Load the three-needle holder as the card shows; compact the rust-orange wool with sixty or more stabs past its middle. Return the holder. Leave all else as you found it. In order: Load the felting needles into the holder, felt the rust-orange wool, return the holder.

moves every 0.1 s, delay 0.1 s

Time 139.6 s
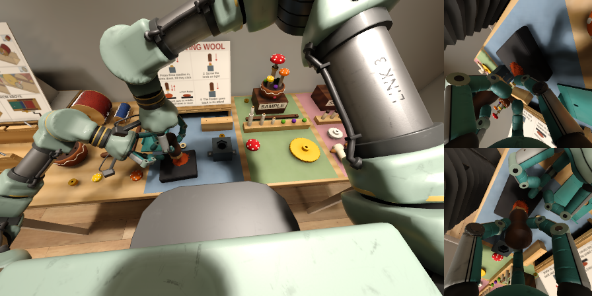C555 R463590323500600500480500598030t500478645i520512645m481512646e529507322 L448609322574567503433574498010t500500647i517490608m484490608e370593264 E495555

R501498499501469500500
R501498498500468500500
R501499499500467500500
R502499499500467500500
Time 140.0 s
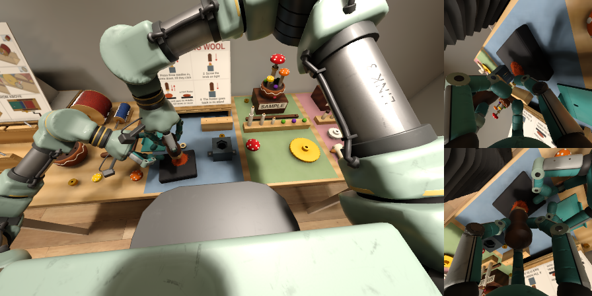C555 R463590322500600500448500585030t500478645i520512645m481512646e531511324 L448609322574567503433574498010t500500647i517490608m484490608e370593264 E495555

R501498499500467500500
R502498499500467500500
R501498499500467500500
R501499499500467501500
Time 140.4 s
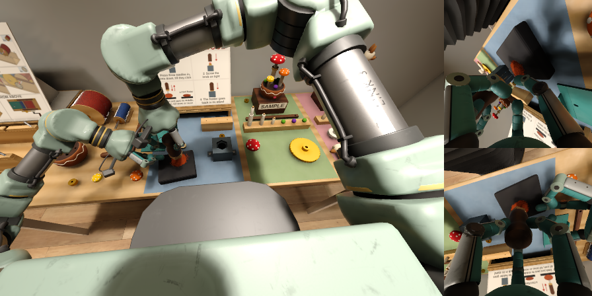C555 R463590322500600500420500560030t500478645i520512645m481512646e532516327 L448609322574567503433574498010t500500647i517490608m484490608e370593264 E495555

R501499499500467501500
R501499499500467500500
R501499499501468500500
R501498499501471500500e499519506
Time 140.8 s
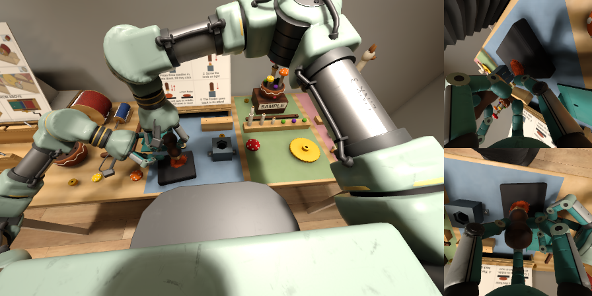C555 R463590323500600500403500526030t500478645i520512645m481512646e533522329 L448609322574567503433574498010t500500647i517490608m484490608e370593264 E495555

R501498498500477500500
R501498499500483500500
R501499499500490500500
hold
